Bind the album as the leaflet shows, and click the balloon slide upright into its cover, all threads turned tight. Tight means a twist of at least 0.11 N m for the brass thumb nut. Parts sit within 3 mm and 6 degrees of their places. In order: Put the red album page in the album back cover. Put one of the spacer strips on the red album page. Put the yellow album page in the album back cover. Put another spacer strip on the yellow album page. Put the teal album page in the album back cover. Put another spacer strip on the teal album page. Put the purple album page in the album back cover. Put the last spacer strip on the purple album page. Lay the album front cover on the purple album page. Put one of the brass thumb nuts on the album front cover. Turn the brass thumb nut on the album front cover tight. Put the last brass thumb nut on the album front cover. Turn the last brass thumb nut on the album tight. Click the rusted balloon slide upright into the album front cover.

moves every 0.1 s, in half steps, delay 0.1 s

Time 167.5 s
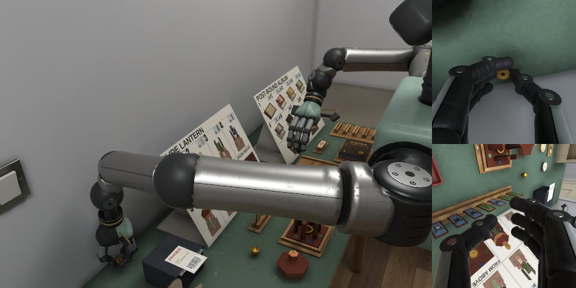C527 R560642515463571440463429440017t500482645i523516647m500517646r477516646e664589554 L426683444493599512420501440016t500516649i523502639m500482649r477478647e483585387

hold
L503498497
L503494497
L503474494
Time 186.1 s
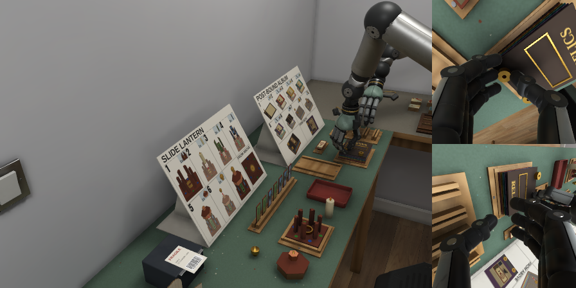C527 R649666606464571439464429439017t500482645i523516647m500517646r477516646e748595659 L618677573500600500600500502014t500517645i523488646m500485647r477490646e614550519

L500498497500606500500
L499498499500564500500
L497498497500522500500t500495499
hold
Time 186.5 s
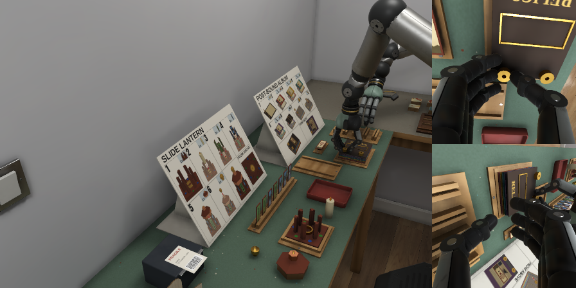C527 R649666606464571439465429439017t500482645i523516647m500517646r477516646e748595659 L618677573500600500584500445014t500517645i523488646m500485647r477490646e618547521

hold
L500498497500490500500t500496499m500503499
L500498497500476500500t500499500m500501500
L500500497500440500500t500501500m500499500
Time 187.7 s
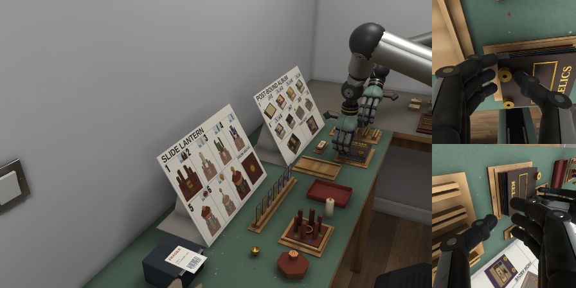C527 R649666606464571439464429439017t500482645i523516647m500517646r477516646e748595659 L618677573500600500549500587026t500523645i523482646m500480646r477482646e602565512

L501500496500384500500e487530493
L501498499501384501500i500499500r500499500
L501498499501382501500
L503500497500382500500e494522500
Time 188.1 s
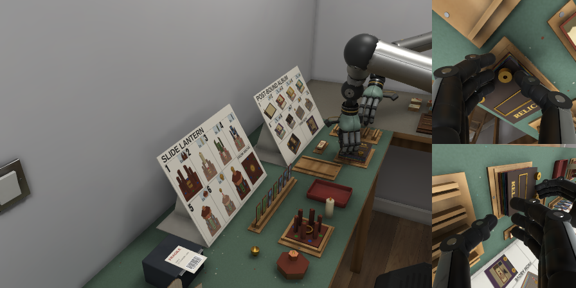C527 R649666606464571439464429439017t500482645i523516647m500517646r477516646e748595659 L617677573500600500464499593025t500522645i523480647m500479646r477480647e598571509

L500500497500384500500
L501498499500384500500
L503498497500382500500e493526496
L501498499500382500500e500508503
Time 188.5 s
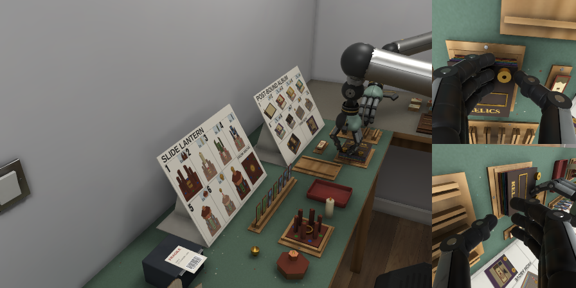C527 R649666606464571439464429439017t500482645i523516647m500517646r477516646e748595659 L618677573500600500405500532025t500522645i523480647m500479646r477480647e597576508

L501498499500382500500e502504504
L501498499500384500500e500506503
L500500497500382500500e500508503
L500500497500384500500e501496501
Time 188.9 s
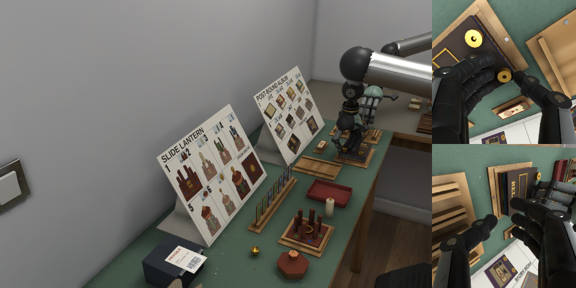C527 R649666606464571439465429439017t500482645i523516647m500517646r477516646e748595659 L618677573500600500415500447025t500522645i523480647m500479646r477480647e597577508

L500498497500384500500e501496501
L501496499500384500500e503500506
L501498499500382500500e499508501
L500500497500382500500e500498500
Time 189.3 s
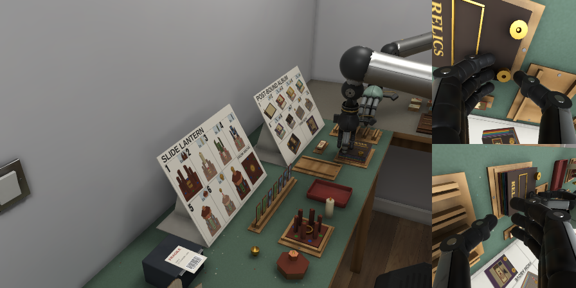C527 R649666606464571439465429439017t500482645i523516647m500517646r477516646e748595659 L618677573500600500486500401025t500522645i523480647m500479646r477480647e597577509

L500500497500392500500
L501498496501432501500
L501498496501474501500
L500498497500496500500
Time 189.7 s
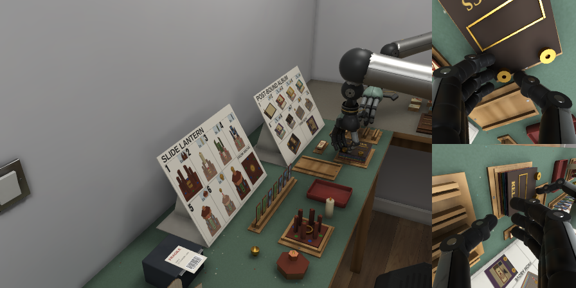C527 R649666606464571439464429439017t500482645i523516647m500517646r477516646e748596659 L618677573500600500548500412025t500522645i523480647m500479646r477480647e596578508

hold
hold
Lt500499500i500502500m500501500r500502500
Lt500496500i500505500m500504500r500505500
hold
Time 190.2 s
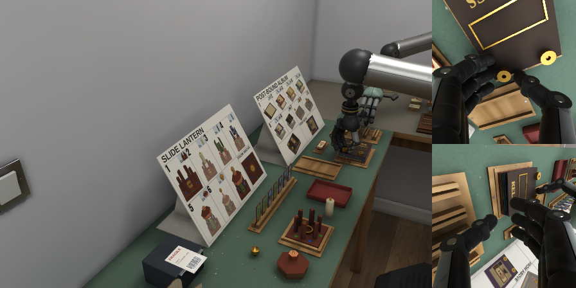C527 R649666606464571439464429439017t500482645i523516647m500517646r477516646e748595659 L617677573500600500548500412024t500522645i523480647m500480646r477481646e596578508

Lt500496500i500505500m500504500r500505500
Lt500496500m500504500
Lt500498500m500501500r500501500
Lt500495498i500502499m500502499r500502499
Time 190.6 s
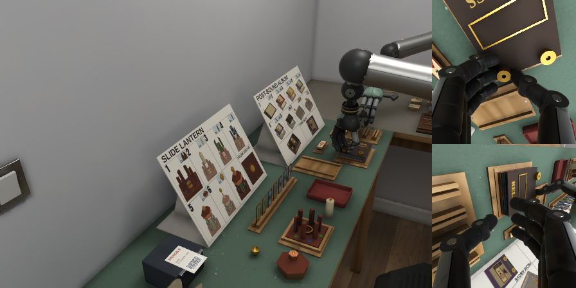C527 R649666606464571439464429439017t500482645i523516647m500517646r477516646e748595659 L617677573500600500548500412016t500518645i523486647m500484647r477486647e596578508

hold
L501498499500508500500t500495498i500503499m500503499r500503499
L501498499500548500500t500496499r500502500e506482506
L501498499500592500500m500504499
L501498499500614500500
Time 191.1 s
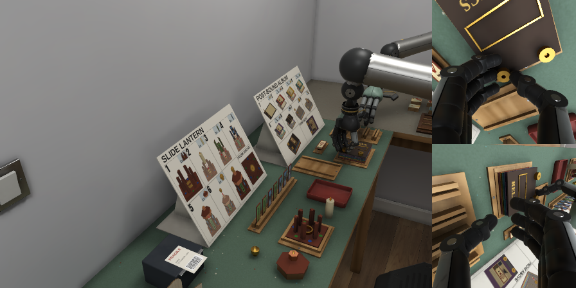C527 R649666606464571439464429439017t500482645i523516647m500517646r477516646e748596659 L618677573500600500525500403014t500516644i523488646m500484646r477488646e598575509

L500498497501620499500e510470507
L500498497501618499500t500496499
L501498499500616500500
L501498499500618500500e517468514
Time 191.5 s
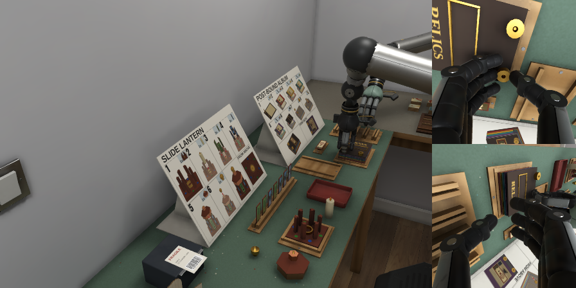C527 R649666606464571439465429439017t500482645i523516647m500517646r477516646e748595659 L618677573500600500441500420014t500516644i523489645m500484646r477489646e600568511

L501498499500618500500
L501498496500618500500
L501498496501616499500e520468514
L501498496501618499500
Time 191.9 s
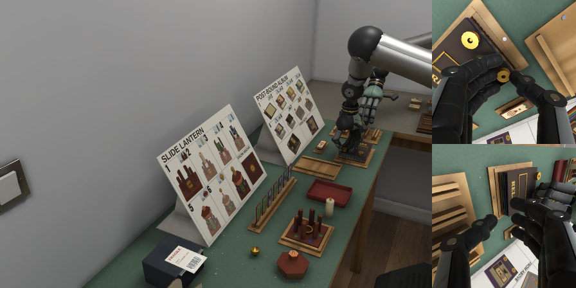C527 R649666606464571439464429439017t500482645i523516647m500517646r477516646e748595659 L618677573500600500400500495014t500516644i523489645m500484646r477489646e604561513

L501498496500618500500m500504499
L500498497500618500500
L500498497500618500500e527470518
L501498496500618500500r500501500
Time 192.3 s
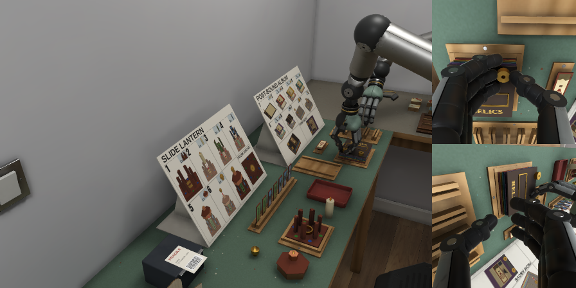C527 R649666606464571439464429439017t500482645i523516647m500517646r477516646e748595659 L618677573500600500433500574014t500516644i523489645m500484646r477489646e609555516

L501498496500618500500
L500498497501616499500
L498498496501612499500e514488508
L500498494500610500500t500495499e504498504
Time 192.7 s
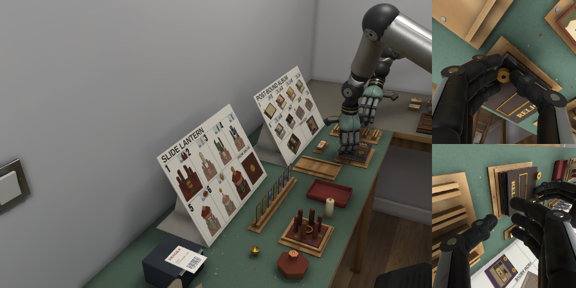C527 R649666606464571439464429439017t500482645i523516647m500517646r477516646e748595659 L618677573500600500514500599014t500516645i523489645m500484646r477490646e614550519

L500498494500612500500e503500503
L500498497500612500500t500495498e499502501
L500498497500612500500e496506499
L498498496500612500500e499502501
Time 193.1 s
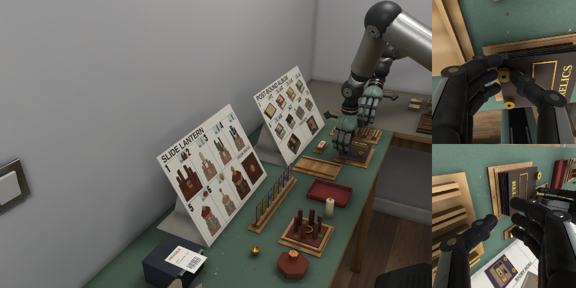C527 R649666606464571439465429439017t500482645i523516647m500517646r477516646e748595659 L618677573500600500583500555014t500516645i523489645m500484646r477490646e614550519

L498498496501612499500e499502499
L499498499501614499500
L499498499501614501500
L497496497501586501500
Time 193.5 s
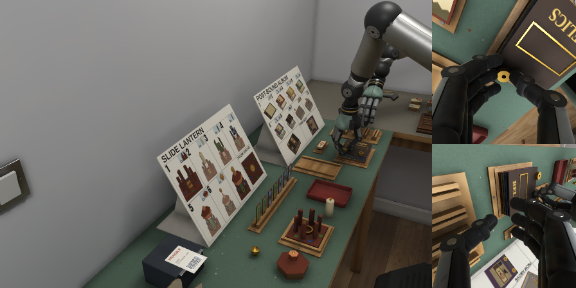C527 R649666606464571439464429439017t500482645i523516647m500517646r477516646e748596659 L618677573501600500596499474014t500516645i523489645m500484646r477490646e617548521

L498498496500540500500
hold
hold
hold
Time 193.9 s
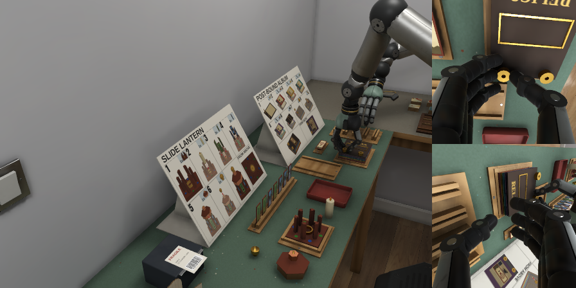C527 R649666606464571439464429439017t500482645i523516647m500517646r477516646e748596659 L618677573500600500585500447014t500516645i523489645m500484647r477490646e618547521

hold
L499498499500490500500t500498499m500502499
L499498499500476500500t500501500m500499500
L498498496501440501500i500499500r500499500e470522485
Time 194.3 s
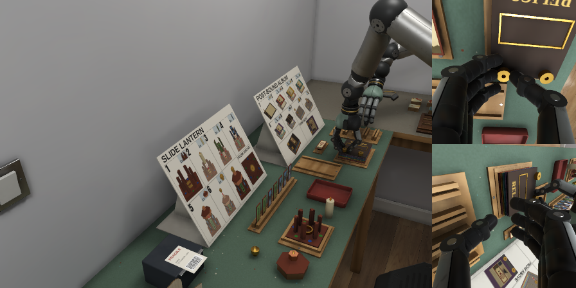C527 R649666606464571439465429439017t500482645i523516647m500517646r477516646e748596659 L618677573500600500587500451015t500517645i523489645m500484646r477490646e617548521

L500498497501404501500t500501500m500499500e441550469
L500498497500386500500i500498500m500499500r500498500e440560467
L500500497500382500500t500501500i500497500m500498500r500497500
L501498499499384501500t500504500i500495500m500496500r500495500
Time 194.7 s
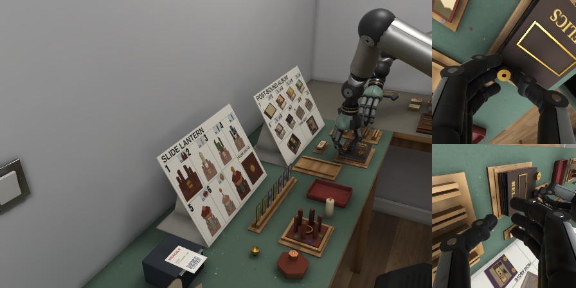C527 R649666606464571439464429439017t500482645i523516647m500517646r477516646e748595659 L617677573501600500598499520018t500519645i523488645m500483647r477488646e606557514

L501498499499384501500t500504499m500497500
L501498499500384500500
L501500496501384501500t500501500i500497501r500496501
L501500496500384500500i500497501r500496501
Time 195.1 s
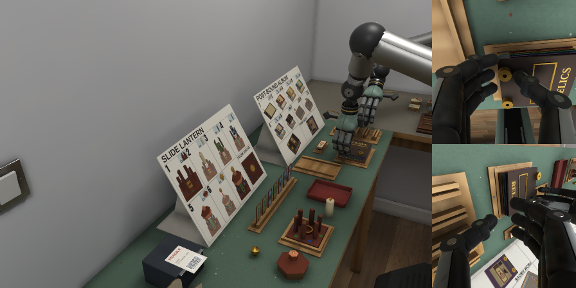C527 R649666606464571439464429439017t500482645i523516647m500517646r477516646e748595659 L617677573500600500547500588025t500522644i523483646m500480647r477484646e601565511

L501500499500386500500i500497501e489526495
L501500499499384501500
L501498499499382501500
L503498497500382500500i500499500r500499500e491522495
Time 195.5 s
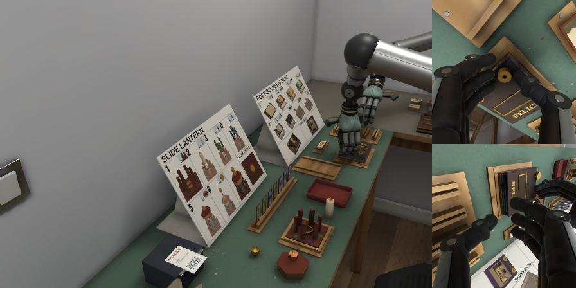C527 R649666606464571439465429439017t500482645i523516647m500517646r477516646e748595659 L617677573500600500463500593025t500522645i523481647m500480647r477481647e599571510

L501498496500384500500
L501498499500384500500
L501500499500382500500e494530500
L501500499500382500500e497514500
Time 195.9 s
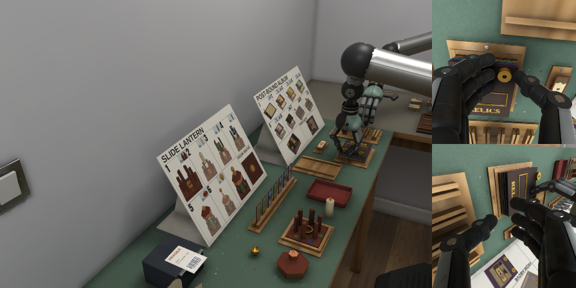C527 R649666606464571439464429439017t500482645i523516647m500517646r477516646e748595659 L618677573501600500405500532025t500522645i523480647m500480647r477480647e597576508

L501498499500382503500e502502504
L501498499499384501500e502502504
L501498499500384500500e502504504
L500498497500384500500e500498500
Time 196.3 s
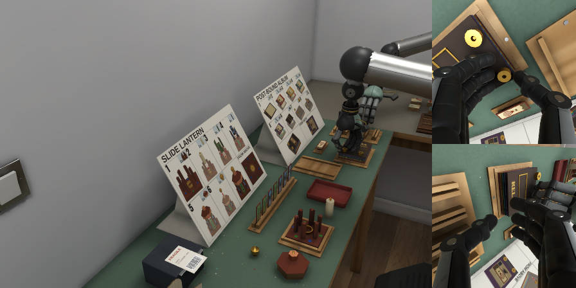C527 R649666606464571439465429439017t500482645i523516647m500517646r477516646e748595659 L618677573500600500415500447025t500522645i523480647m500480647r477480647e597577509

L500500497500384500500e499502499
L501498499501384501500e500498500
L501498499501384501500e499502499
L501498496500382500500e501496501
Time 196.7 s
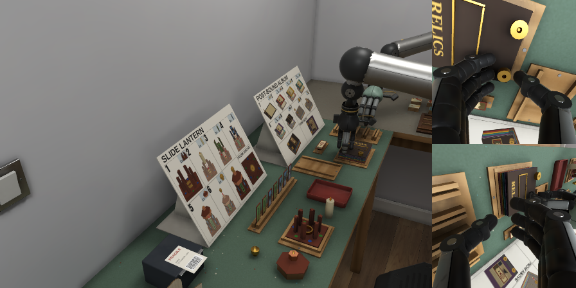C527 R649666606464571439464429439017t500482645i523516647m500517646r477516646e748595659 L617677573500600500486500401025t500522645i523480647m500480647r477480647e597576509

L501500496500392500500
L500498497500434500500e500508503
L500498497500476500500
hold
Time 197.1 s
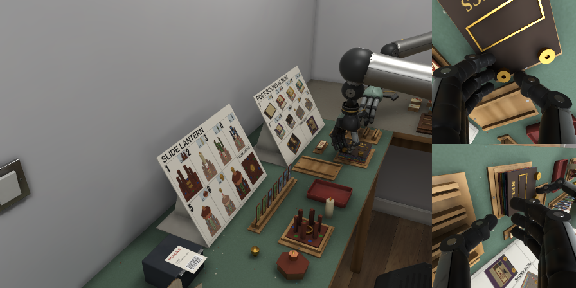C527 R649666606464571439465429439017t500482645i523516647m500517646r477516646e748595659 L617677573500600500547500412025t500522645i523480647m500480647r477480647e597577509

hold
Lt500499500i500502500m500502500r500502500
Lt500495500i500505500m500505500r500505500
Lr500505500
Lt500495500i500505500m500505500r500505500
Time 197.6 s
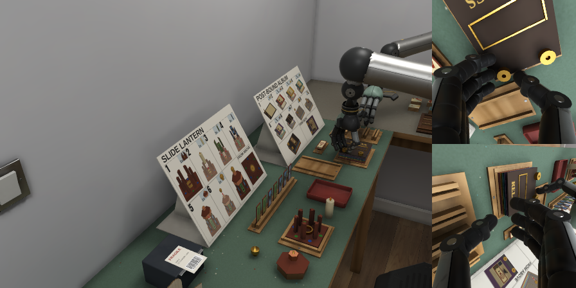C527 R649666606464571439464429439017t500482645i523516647m500517646r477516646e748595659 L617677573500600500548500412020t500520645i523482647m500482647r477483647e597577509

Lt500499500i500501500m500501500r500501500
Lt500497498i500501499m500502499r500502499
L501500499500508500500t500496498i500501499m500503499r500502499
L501500499501548499500t500495498i500502499m500504499r500503499
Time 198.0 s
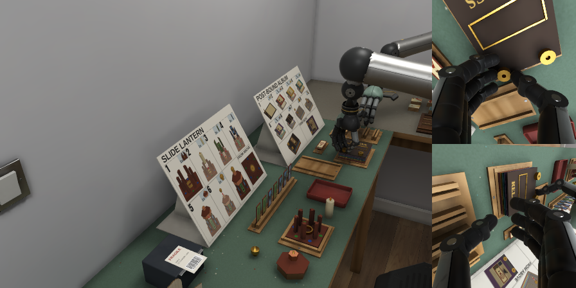C527 R649666606464571439464429439017t500482645i523516647m500517646r477516646e748595659 L618677573500600500545500411015t500517644i523486646m500484647r477486646e597577509

L501498499501592499500e509478508
L500498497500612500500t500496499
L500498497500618500500
L500498497500618500500e513468510
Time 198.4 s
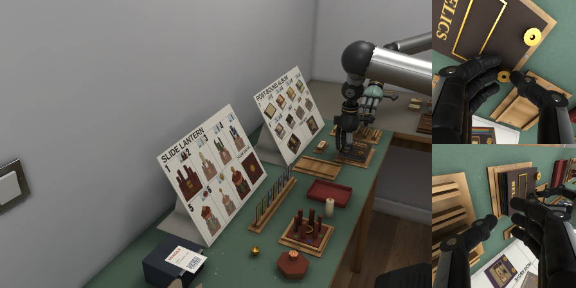C527 R649666606464571439465429439017t500482645i523516647m500517646r477516646e748595659 L618677573500600500470500404014t500517644i523487646m500485647r477488646e599572510

L500498497500618500500
L501498496501620499500
L501498496501620499500e516470510
L501498499500618500500
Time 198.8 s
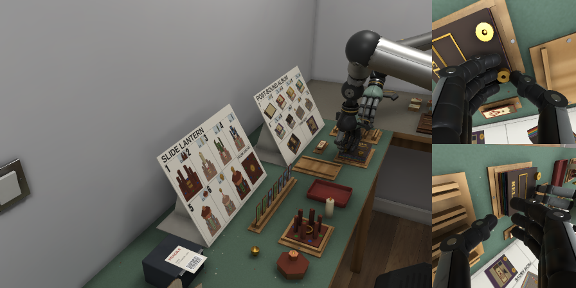C527 R649666606464571439464429439017t500482645i523516647m500517646r477516646e748595659 L618677573500600500407500462014t500516644i523487646m500484647r477488646e602565512

L501498499500618500500i500501500e523468516
L501498496500618500500
L501498496500618500500m500504498
L501498496501618499500e524470515
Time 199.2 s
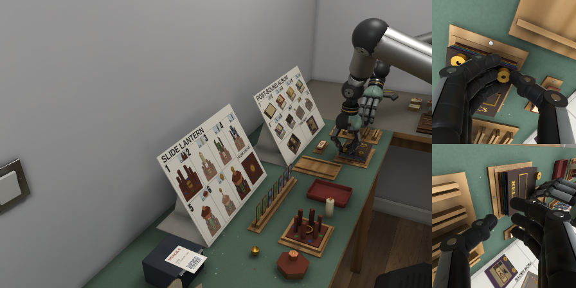C527 R649666606464571439464429439017t500482645i523516647m500517646r477516646e748596659 L618677573500600500412500548014t500516644i523488645m500484647r477488646e606558515

L500498497501618499500
L500496497500618500500m500504499
L501498496500616500500e529474519
L501498496500616500500
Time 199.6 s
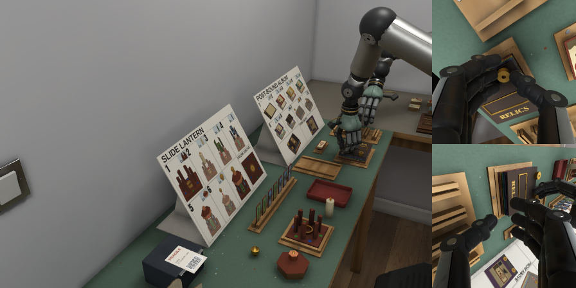C527 R649666606464571439465429439017t500482645i523516647m500517646r477516646e748596659 L618677573500600500482500598014t500516644i523488645m500485647r477488646e612551518

L500498494500612500500e512490508
L498498496501612499500e494506497
L498498496501612499500e493506496
L500498494500612500500e499502501
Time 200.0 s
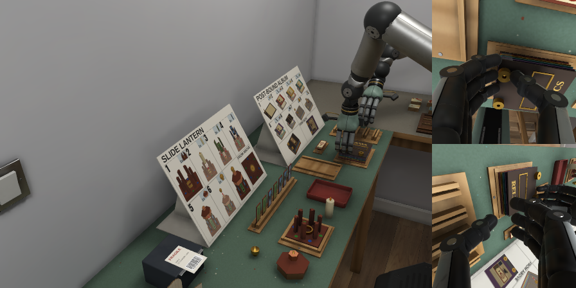C527 R649666606464571439464429439017t500482645i523516647m500517646r477516646e748596659 L618677573500600500562500578014t500517644i523488645m500485647r477488646e614550519

L500498497501610501500e500502503
L500498497500612500500e503500503
L500498497500612500500e499504501
L498498496500614500500
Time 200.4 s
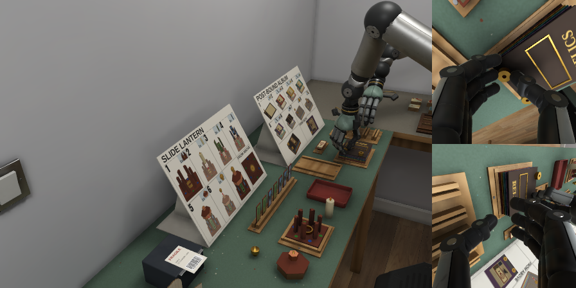C527 R649666606464571439465429439017t500482645i523516647m500517646r477516646e748595659 L618677573500600500600500506014t500517644i523488645m500485647r477488646e614550519

L498498496500616500500
L498498496500586500500
L500498497500538500500
hold
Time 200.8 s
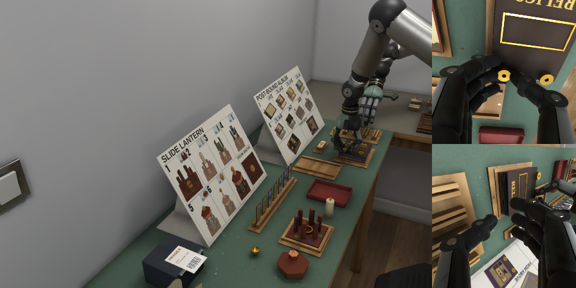C527 R649666606464571439465429439017t500482645i523516647m500517646r477516646e748595659 L618677573500600500585500448014t500517644i523488645m500485647r477488646e618547521

hold
R488510478 L498498496500492500500t500497499m500503499
R476524458500502500500 L498498496500478500500t500499500m500501500
R466538440500504500500 L500498497501442501500t500501500m500499500e473522485
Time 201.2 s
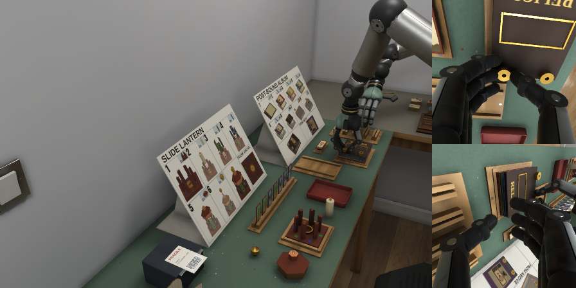C527 R646669602464571439464429439017t500482645i523516647m500517646r477516646e744597660 L618677573500600500589500454015t500517644i523488645m500485647r477488646e617547521

R460544434500506500500 L500500497501406501500i500499500r500499500e444548469
R469548446 L500500497501388499500t500501500i500498500m500499500r500498500e441560469
R481546468 L499500499500388500500t500501500m500499500
R494536486501502501500 L501498499499388501500t500503500i500496500m500496500r500496500
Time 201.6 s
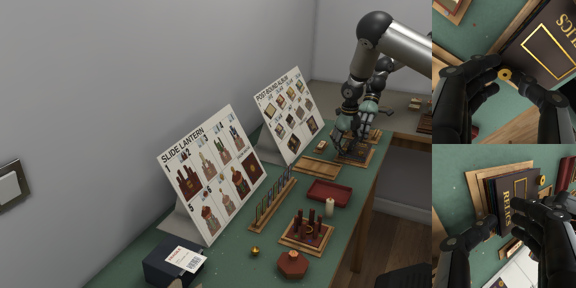C527 R639679591463571440462429440017t500482645i523516647m500517646r477516646e734603660 L617677572501600500596499528018t500520645i523486645m500483647r477487646e607557515

R501524496e490508499 L503498500499388501500t500503499
R503512497e492498500 L503498497501388501500
R503506497r500500501e494500500 L501500496501388501500t500501500i500498501r500497501
Ri500499500m500499500 L500500497500390500500i500497501r500496501
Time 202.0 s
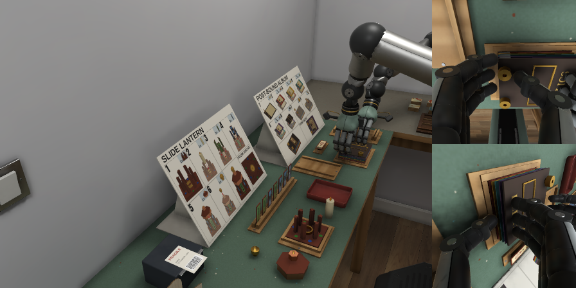C527 R639682591462570440463429441018t500482645i523518647m500518647r477518646e733603660 L618677572500600500543500590024t500522644i523483646m500480647r477484646e602564512

L501500499500386500500
Ri500498500 L501498499500386500500
Rm500498500 L501498499500388500500i500498500
Rr500498500 L501498499500388500500e493524499
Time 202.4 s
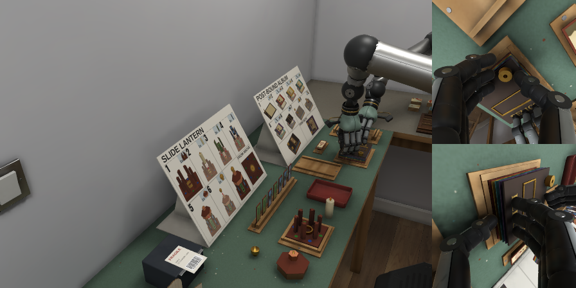C527 R639682592461570440463429441018t500482645i523518647m500518647r477518647e733604660 L618677573500600500460500591024t500522645i523481646m500480647r477481647e599571509

L500500497500390500500e497512500
Ri500497500m500498500 L500500497500388500500
Rm500497500 L501498499500388500500
Ri500497499 L501498499500386500500
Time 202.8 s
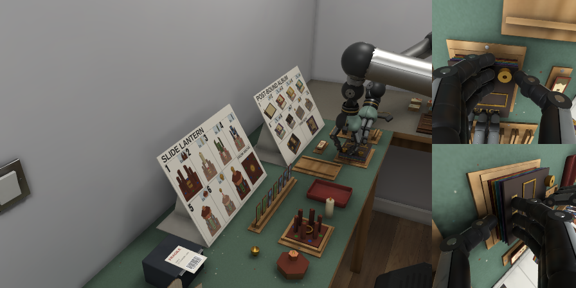C527 R639682591461570440463429441018t500482645i523518647m500518647r477518647e733604660 L618677573500600500405500532024t500522645i523480646m500480647r477480647e597575508

Rr500498499 L501498499500386500500e500504503
Ri500497499m500497499 L500498497500386500500
L501498499499388501500e500504503
Rr500498500 L501500499500388500500e504498507
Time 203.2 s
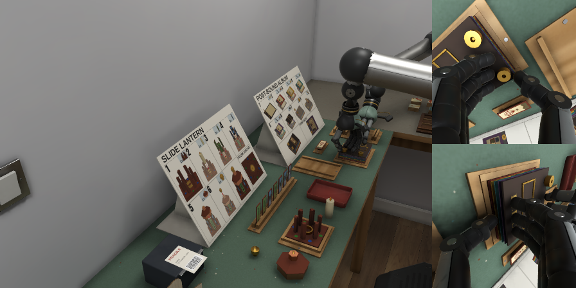C527 R639682591461570440463429441017t500482645i523517647m500517647r477517646e733603660 L618677573500600500414500449024t500522645i523480646m500480647r477480647e597577508

L499498499500386500500e503492503
L500498497500386500500e499504499
L500500497500388500500e500500500
L501500499500388500500
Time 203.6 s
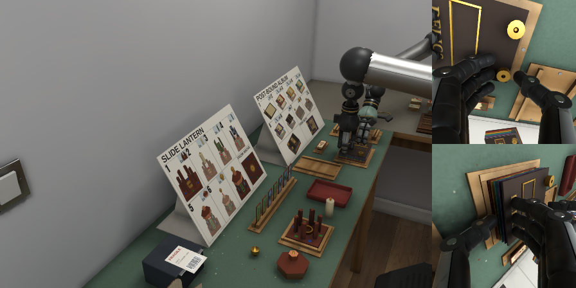C527 R639682591461570440463429441017t500482645i523517647m500517647r477517647e733604660 L618677573500600500481500402024t500522645i523480646m500480647r477480647e597577508

L501498499500396500500e501494501
Ri500497499m500497499 L500498497500436500500
L499498499501476501500
L500500497
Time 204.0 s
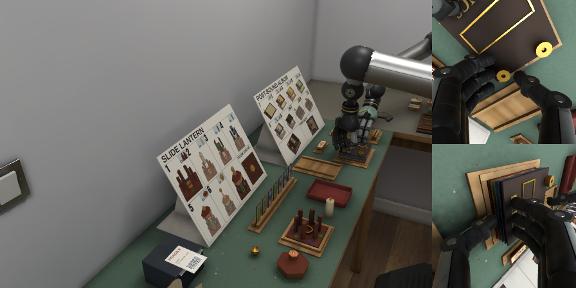C527 R639682591461570440463429441017t500482645i523517646m500517647r477517647e733604660 L618677573500600500531500405024t500522645i523480646m500480647r477480647e597576509

hold
Ri500496500 Lt500499500i500501500m500503500r500502500
Lt500496500i500504500m500506500r500505500
Lr500505500
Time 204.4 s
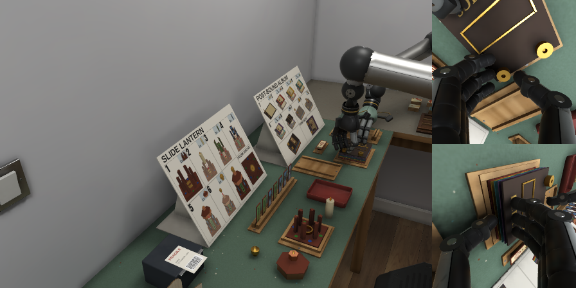C527 R639682591461570440463429441017t500482645i523517647m500517647r477517647e733604660 L618677573500600500531500405021t500521645i523481646m500482647r477482647e597576508

Rm500497499 Lt500496500i500504500m500506500r500505500
Lt500496500i500504500m500501499r500505500
Ri500496499r500498499 Lt500496500i500504500
Lt500498500i500504500
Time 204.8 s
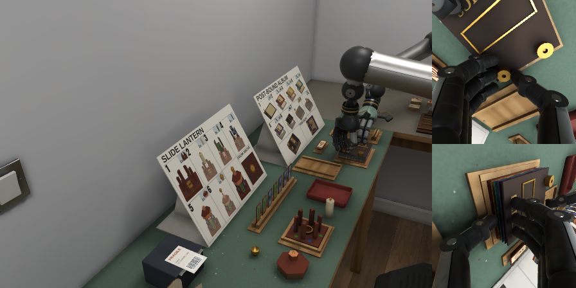C527 R639682591461570440463429441017t500482645i523517647m500517646r477517647e733604660 L618677573500600500531500405015t500517645i523485646m500484647r477488647e597576508

Lt500493497i500503499m500507498r500503498
Lt500486493i500506497m500512496r500507496
Rm500497500 Lt500479490i500509496m500516495r500510496
L501498499500508500500t500481491r500508497
